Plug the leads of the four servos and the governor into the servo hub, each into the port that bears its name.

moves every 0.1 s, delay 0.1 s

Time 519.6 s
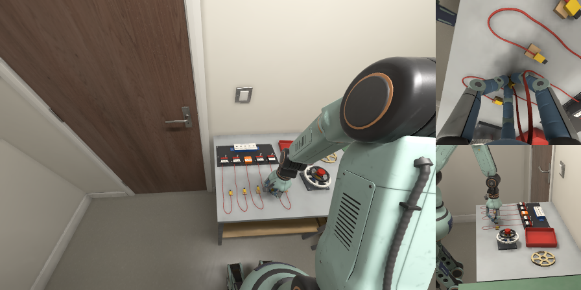C548 R567666327500600500494500600010t500491645i513507647m487508647e559524289

Rt500496500i500501500m500500501
Rt500496501m501499500
Rt500499501
Rt500503501i495498500m505496499
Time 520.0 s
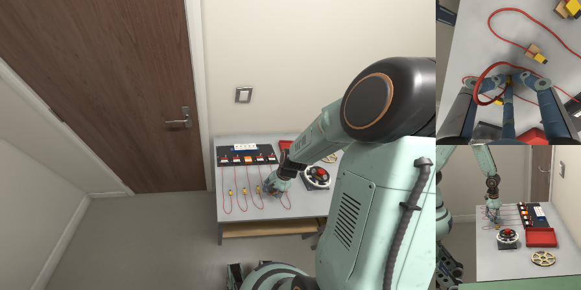C548 R567666327500600500494500600015t500486646i514508647m486509647e559524289

Rm505497500
Rt500505500i495497500
Rt500505500i495497500m505498500
Rt500504498i495496497m506497497
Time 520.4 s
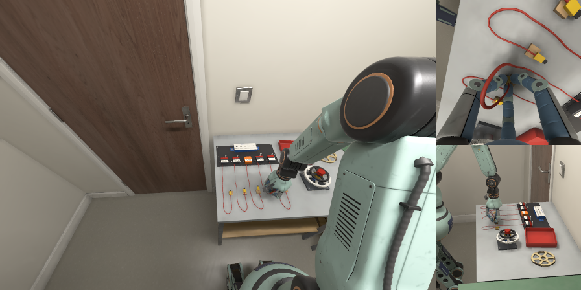C548 R567665327500600500494500600008t500490647i511507647m489506647e559524289

Rt500510494i487492491m514492491
Rt500515490i480488485m520488485
Rt500516490i479488485m520488485
Rt500511494i487492492m511492492
